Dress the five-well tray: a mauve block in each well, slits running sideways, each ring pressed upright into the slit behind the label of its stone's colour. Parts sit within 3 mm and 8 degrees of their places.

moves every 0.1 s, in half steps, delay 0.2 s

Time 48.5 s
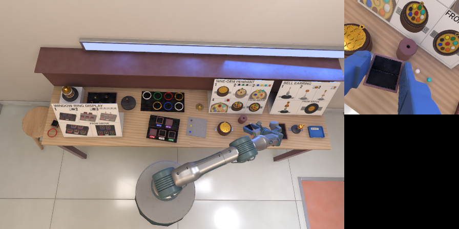C569 R650873371481581556594498535048e594764306

B496571500
B496573500
B495574500
B495575500
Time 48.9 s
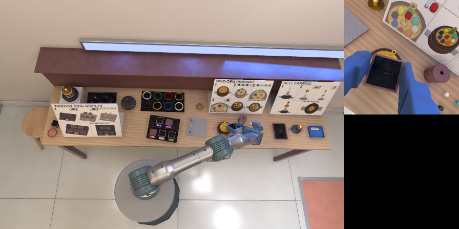C569 R620873373481581556594498535048e565764307

B495575501
B496575501
B496574500
B495574500
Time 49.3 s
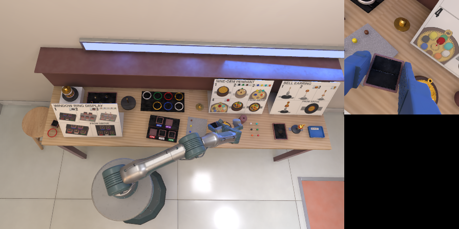C569 R588873374481581556594498535048e533764309

B495573500
B496570500
B496568500
B496565500
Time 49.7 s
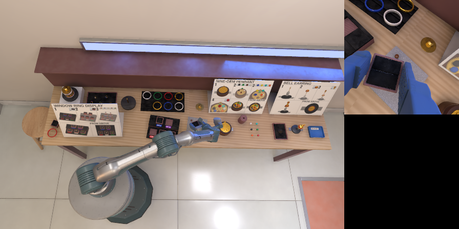C569 R557873376481581556594498535048e501764311

B496562500
B497559501
B497556501
B497551500
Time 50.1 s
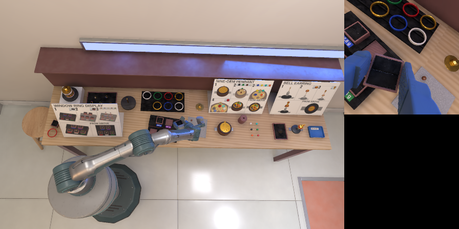C569 R529873378481581556594498535048e473764312

B497546500
B497541500
B497537500
B498532500
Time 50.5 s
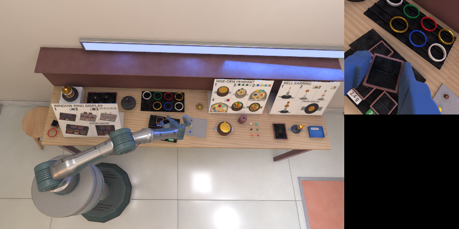C569 R508873379481581556594498535048e451764314

B499526500
B499520500
B499515500
B499509500
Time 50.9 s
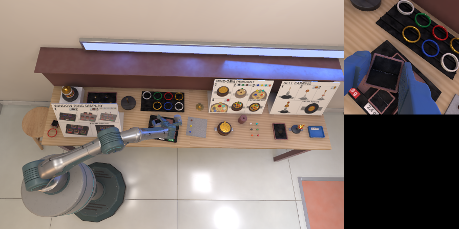C569 R495873380481581556594497535048e437764314

hold
hold
hold
hold
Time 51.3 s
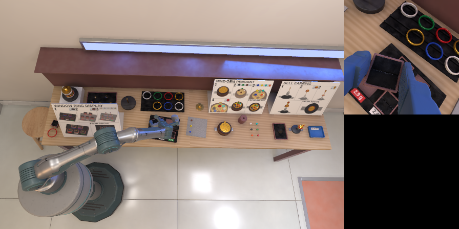C569 R492873380481581556594498535048e432764314

hold
hold
hold
R491524479505518504500
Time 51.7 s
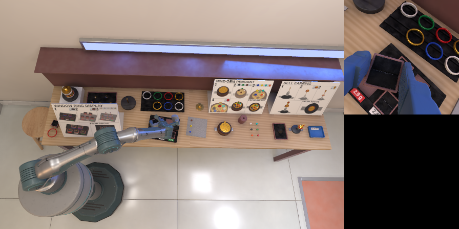C569 R492873380481581556594498535048e432764314

R485550457509538506500
R482564446506548506500
R485562443499548504500
R483566443494546503500
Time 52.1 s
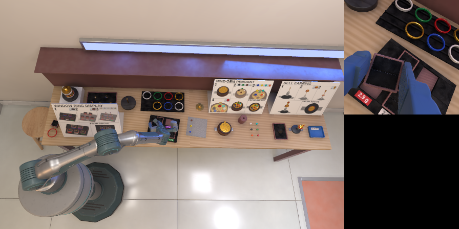C569 R490880374489578562598499518048e433763312

R482564445490544502500
R486540463490528501500
R494512485
R498498498
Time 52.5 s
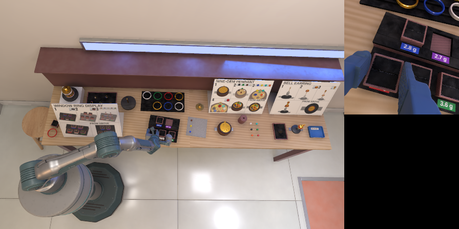C569 R487894364508580559599502485048e433761309

hold
hold
hold
R499504508
R499512518502500498500
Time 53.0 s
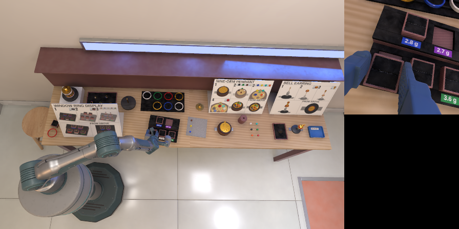C569 R487895363509581558599501484048e433761309

R500518524
R500516522502500498500
R498512513
R499508504
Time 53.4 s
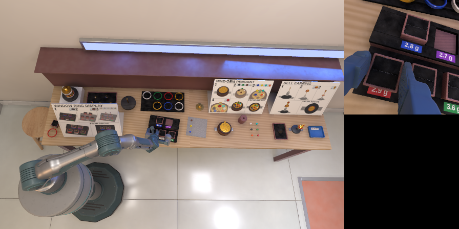C569 R487898367509581558599500484048e433764311

R498506498
R497506496
R497506496
R498504498
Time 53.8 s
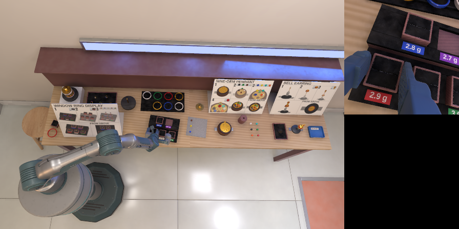C569 R487901368510580559599500484048e434767313

hold
hold
hold
R498498498500500500510
R498498498500500500504
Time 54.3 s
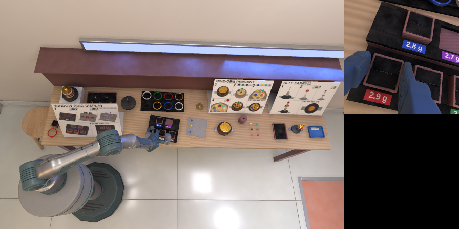C569 R487902368510580559599500484048e434768313

hold
hold
hold
hold
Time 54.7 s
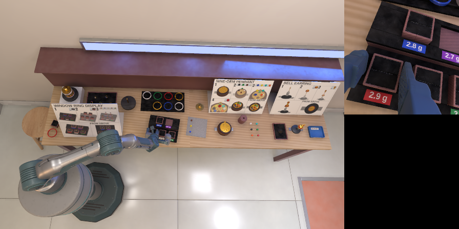C569 R487902368509581558599500484052e434768313

R497486496
R499472494
R500460490
R496454488500498500505
R481442493498496502500
R459432497496492503500
